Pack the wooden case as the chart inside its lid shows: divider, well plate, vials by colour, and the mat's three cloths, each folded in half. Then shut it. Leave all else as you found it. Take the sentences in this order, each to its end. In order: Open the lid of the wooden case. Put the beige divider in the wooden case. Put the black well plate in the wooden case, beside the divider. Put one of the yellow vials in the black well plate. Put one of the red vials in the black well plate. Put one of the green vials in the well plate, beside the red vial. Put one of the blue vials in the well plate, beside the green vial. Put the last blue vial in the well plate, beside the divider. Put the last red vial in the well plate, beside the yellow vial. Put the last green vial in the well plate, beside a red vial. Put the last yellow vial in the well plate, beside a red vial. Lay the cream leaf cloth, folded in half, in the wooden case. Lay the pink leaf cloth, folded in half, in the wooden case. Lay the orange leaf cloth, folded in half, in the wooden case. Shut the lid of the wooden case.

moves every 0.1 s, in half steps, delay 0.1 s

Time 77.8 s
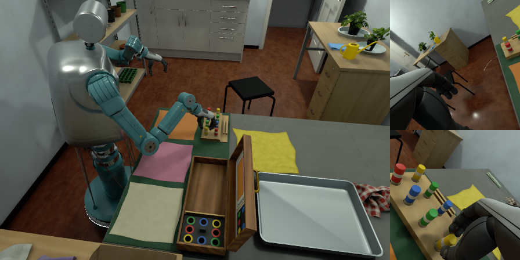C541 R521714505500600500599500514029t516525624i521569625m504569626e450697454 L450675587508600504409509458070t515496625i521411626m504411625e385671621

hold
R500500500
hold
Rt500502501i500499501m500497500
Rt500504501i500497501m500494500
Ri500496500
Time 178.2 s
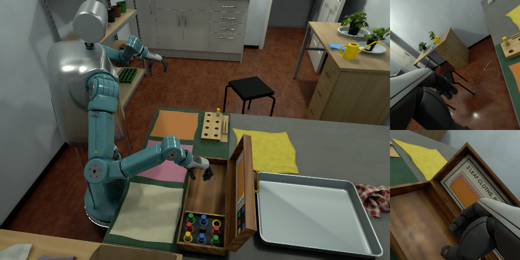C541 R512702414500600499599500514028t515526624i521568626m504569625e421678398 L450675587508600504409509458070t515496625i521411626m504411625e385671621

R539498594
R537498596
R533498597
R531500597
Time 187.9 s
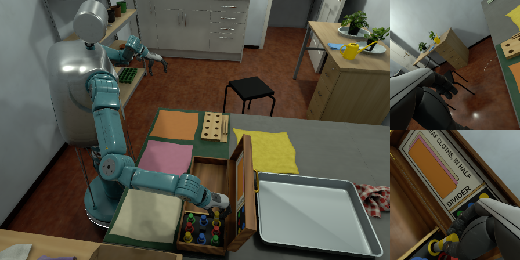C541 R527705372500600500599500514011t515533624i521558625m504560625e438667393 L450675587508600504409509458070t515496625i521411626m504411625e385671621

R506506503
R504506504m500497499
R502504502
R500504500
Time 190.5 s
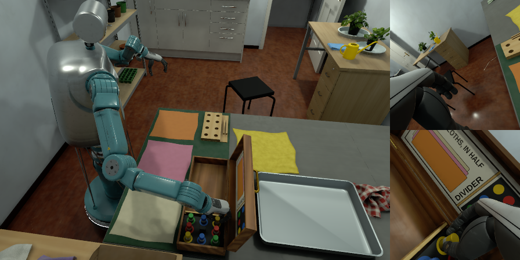C541 R528715373500600500599500514011t516533624i522558625m504560625e439670396 L450675587508600504409509458070t515496625i521411626m504411625e385671621

hold
Rt501511497i499492497m500496498
hold
hold
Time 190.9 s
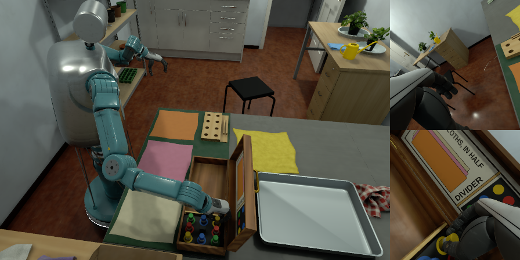C541 R528714373500600500599500514010t516533624i522558625m504560625e439669395 L450676587508600504409509458070t515496625i521411626m504411625e385671621

Rt501509497i499494498m500497499
Rt500504499i500498499m500499499
Rt500499500i500501500m500501500
Rt500499500i500501500m500501500
Rt500498500i500502500m500502500
Rt500498500i500502500m500503500
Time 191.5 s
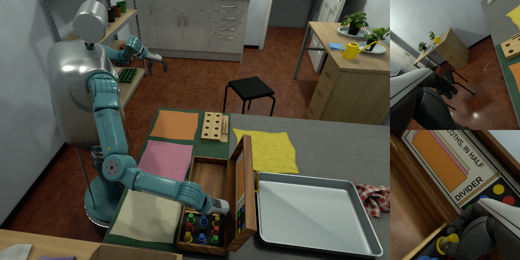C541 R528715373500600500599500514013t516531624i522559625m503561625e439669395 L450675587508600504409509458070t515496625i521411626m504411625e385671621

Rt500495500i500506500m500506500
Rt500495500i500508500m500506500
hold
Ri499504500m501502500
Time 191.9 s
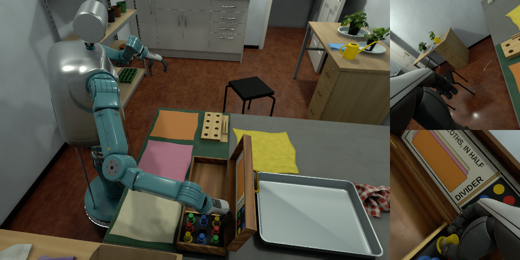C541 R528715373500600500599500514023t516527624i522565625m503566625e439670395 L450675587508600504409509458070t515496625i521411626m504411625e385671621

hold
Rt499500500
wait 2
R498480500t500494500i500505500m500506500
R496458500t500488500i500511500m500511500
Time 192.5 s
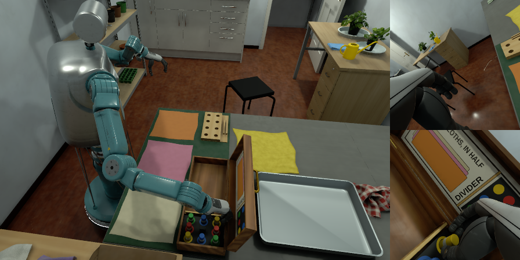C541 R528715373500600500599500514028t515526624i521568625m504568625e439670395 L450675587508600504409509458070t515496625i521411626m504411625e385671621

R485444496500502500500t500486500i500514500m500514500
R471442491500506500500
R452450485502508502500
R436464483502510502500
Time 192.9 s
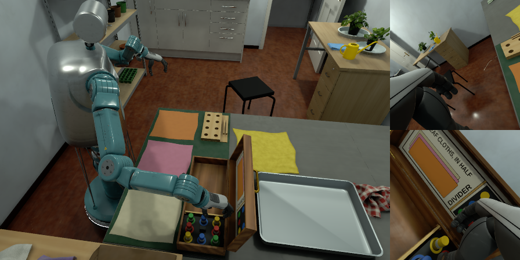C541 R525704372501600500599499512054t515513624i521582625m504582625e436668393 L450676587508600504409509458070t515496625i521411626m504411625e385671621

R428474482500512500500
R426480482500512500500
R426482484500510502500
R424486487500510502500
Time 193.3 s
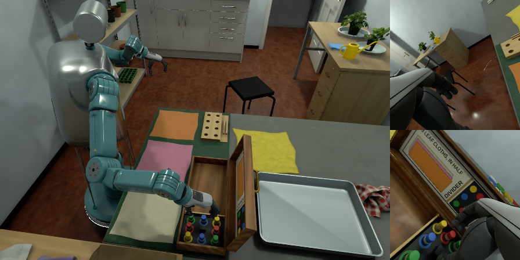C541 R510698368501600500600499504058t515511624i521583625m504583625e424671393 L450676587508600504409509458070t515496625i521411626m504411625e385671621

R422490487500510502500
R424492489500508500500
R441496493
R459498495502504502500
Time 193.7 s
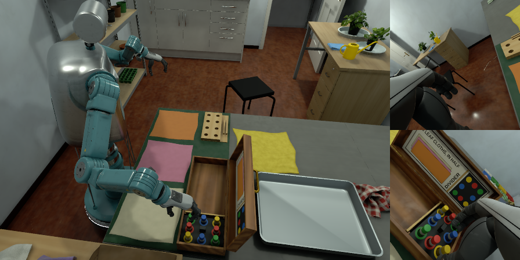C541 R494695365501600500600499497058t515511624i521583625m504583625e412674395 L450675587508600504409509458070t515496625i521411626m504411625e385671621

R479500496
hold
hold
hold
R500500502
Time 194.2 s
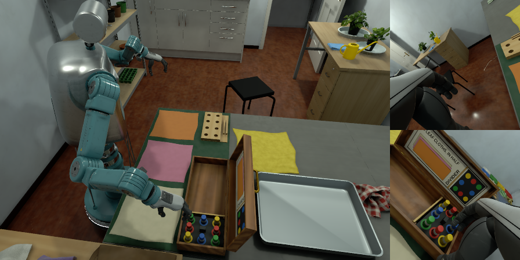C541 R488695365500600501600500495058t515511624i521583625m504583625e408674396 L450675587508600504409509458070t515496625i521411626m504411625e385671621

R502500504 B500499499
R505500507500498500500 B499498498
R507502511 B499498497
R508502515500498500500 B499497496
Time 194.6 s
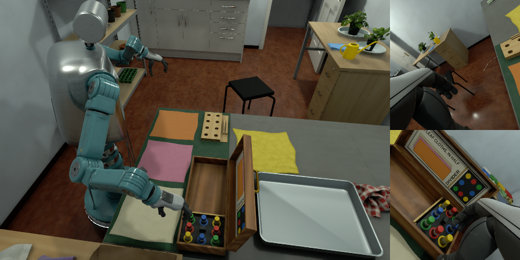C541 R488695365500600501600500495058t515511624i521583625m504583625e408674396 L450676586508600504409509459070t515496625i521411626m504411625e386671620

R508500519500498500500 B499496494
R512500521500498500500 B498495493
R513500525500496500500 B497494493
R515500528 B497493492
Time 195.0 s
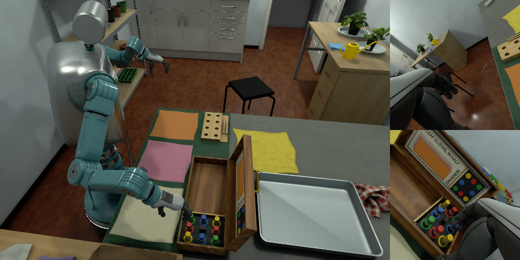C541 R488695365500600500600500495058t515511624i521583625m504583625e407675394 L452676583508600504409509461070t515496625i521411626m504411625e388671619

R516500532500496500500 B497492490
R518500534500496500500 B497492489
R520500538500494500500 B497491489
R523500542500494500500 B497491488
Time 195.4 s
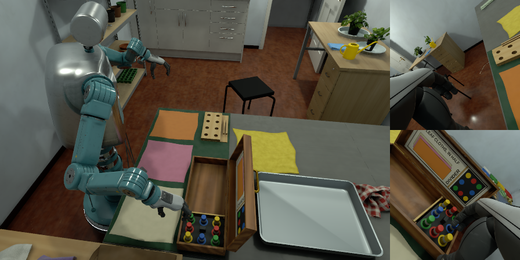C541 R488695364500600500600500495058t515511624i521583625m504583625e405676390 L455675577508600504407509463070t515496625i521411626m504411625e392671614

R523500544500494500500 B496490487
R524500548500494500500 B496489486
R526500549502494500500 B496488485
R528500551502494500500 B495488485
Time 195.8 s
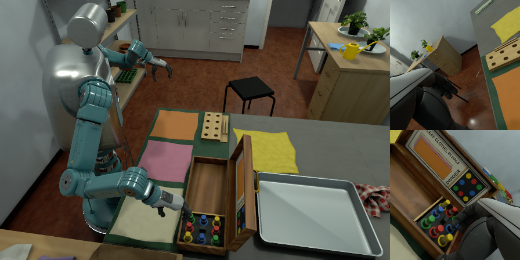C541 R488695365500600500600500495058t515511624i521583625m504583625e403677384 L458675568508600504406509467070t515496625i521411626m504411625e397671609

R528500555500494500500 B495488484
R529500557500492500500 B495487483
R531500559500492498500 B495487482
R533500561502492498500 B495486482
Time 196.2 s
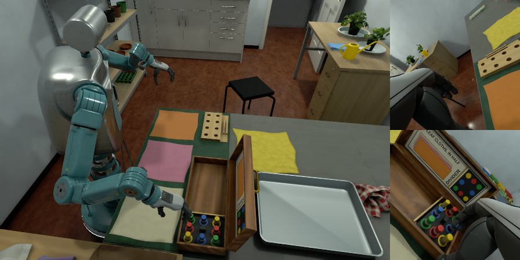C541 R488695365500600500600500495058t515511624i521583625m504583625e402678377 L462676558508600503404509472070t515496625i521411626m504411625e403671602

R531500563502492500500 B495486482
R534500565500492500500 B494485481
R534500567500492500500 B494485481
R534500567500492500500 B494485481
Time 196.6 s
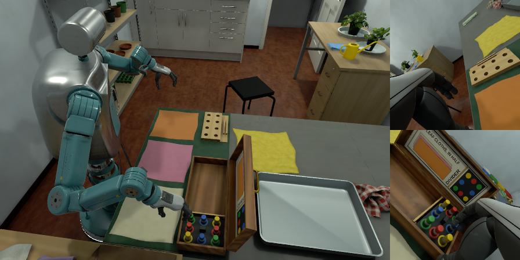C541 R488695365500600500600500495058t515511624i521583625m504583625e400678368 L466676546508600503403509478070t515496625i521411626m504411625e409671593

R534500567500492500500 B494485480
R534500569502490500500 B494484479
R536500568502490500500 B494484480
R536500568500492500500 B494484480
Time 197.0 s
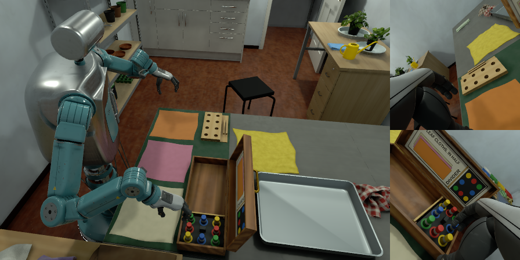C541 R488695364499600500600501495058t515511624i521583625m504583625e400678358 L469675533509600502402509484070t515496625i521411626m504411625e415671583

R536500570500492498500 B494484479
R536500570502492498500 B494484479
R536500570502490500500 B494484480
R534498569500490500500 B494484480
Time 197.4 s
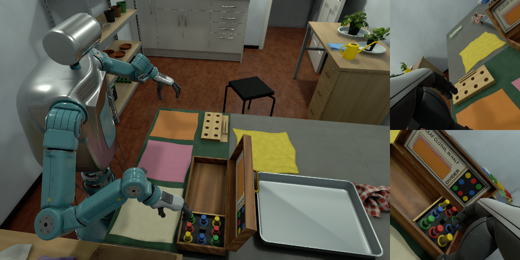C541 R488695364500600500600500495058t515511624i521583625m504583625e401677348 L472675519509600502401509490070t515496625i521411626m504411625e421671573

R534498569500492500500 B494485480
R534500567502492500500 B494485480
R534500567502492500500 B494485481
R534500565502492498500e550502512 B494485481
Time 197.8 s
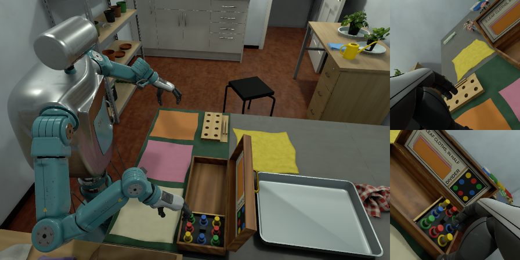C541 R488695364499600500600501495058t515511624i521583625m504583625e403677339 L473676506509600501400509496070t515496625i521411626m504411625e426671563

R533500563500492498500 B494485481
R531500563500492500500 B495486481
R531500561502492500500 B495486482
R531500559502492500500 B495487483
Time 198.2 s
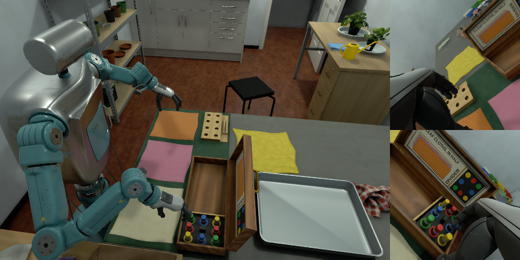C541 R488695364500600500600500495058t515511624i521583625m504583625e406678334 L474675493509600501400509502070t515496625i521411626m504411625e430671552

R528500555500492500500 B495487484
R526500553500494498500 B495488484
R526500551500494498500 B495488485
R526500549500494500500 B496489486
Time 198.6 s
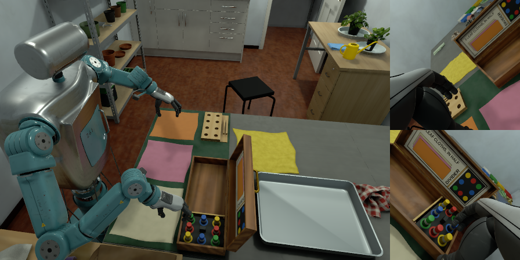C541 R488695364500600500600500495058t515511624i521583625m504583625e408680332 L474676482509600500401509507070t515496625i521411626m504411625e434671543

R523500546500494500500 B496489486
R523500544500494500500 B496490487
R521500540502494500500 B497491488
R518498538 B497492489
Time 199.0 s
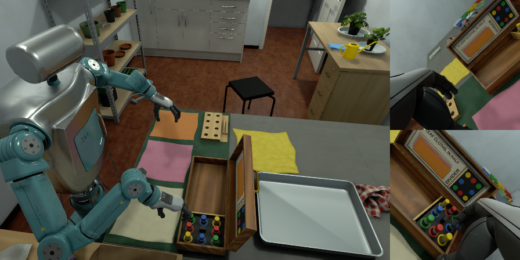C541 R488695364500600500600500495058t515511624i521583625m504583625e409681332 L474675472509600500401509511070t515496625i521411626m504411625e436671536

R518500536500496500500 B497492490
R516500530500496500500 B497493491
R515500526500496500500 B498494492
R513500525500496500500 B498494493
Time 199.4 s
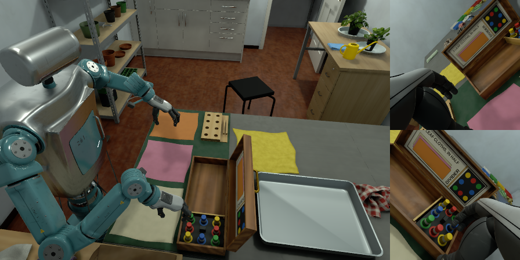C541 R488695364500600501600500495058t515511624i521583625m504583625e409682332 L473675466509600500401509514070t515496625i521411626m504411625e437671530

R510500521 B498495494
R508500515 B498496495
R508500513500498500500 B499497496
R505500509 B499498497
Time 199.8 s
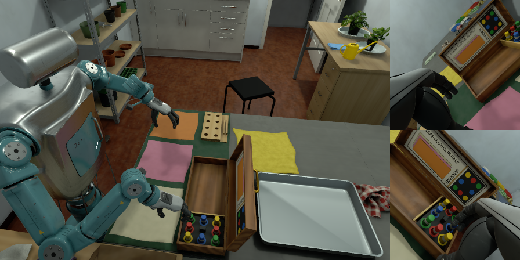C541 R488695364500600500600500495058t515511624i521583625m504583625e409682332 L473675462509600499402509516070t515496625i521411626m504411625e438671526

R505500506
hold
hold
R500500502
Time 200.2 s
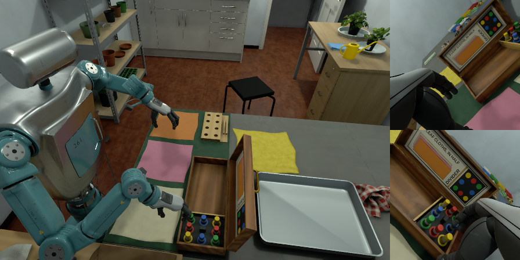C541 R488695364500600500600500495058t515511624i521583625m504583625e410682332 L472675461509600499402509516070t515496625i521411626m504411625e438671525

hold
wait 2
R500502500 L500502500
Re492492501 Le491494505
R500502500e486484504 L500502500e481486510
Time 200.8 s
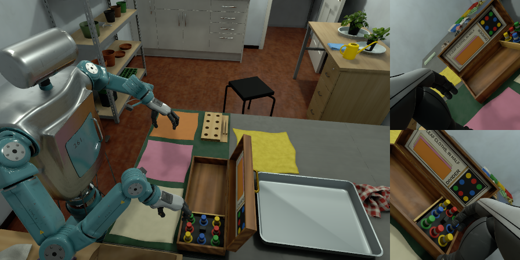C541 R488695364500600500600500495058t515511624i521583625m504583625e410682332 L473676461509600499402509516070t515496625i521411626m504411625e438671526

Re482476504 Le475478513
Re482476504 Le473478513
R500502500e484476504 L500500500e475478511
R500500500e488480503 L500498500e481482508
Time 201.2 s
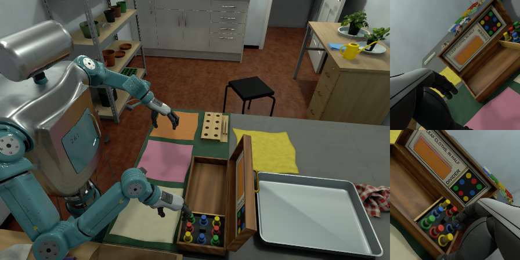C541 R488695364499600500600501495058t515511624i521583625m504583625e407678332 L472676461509600499402509516070t515496625i521411626m504411625e434667528

R500498500e492488503 Le488490503
hold
hold
hold
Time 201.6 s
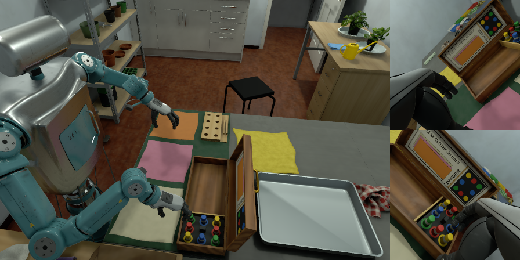C541 R488695364499600500600501495058t515511624i521583625m504583625e405675333 L473676461509600499402509516070t515496625i521411626m504411625e431665529

hold
hold
R486504500 L496512482t500497500i500504500m500505500
R470510501500502500500 L493524460500498502500
R456516503500504500500 L489536443500496504500t500496500i500504500m500505500
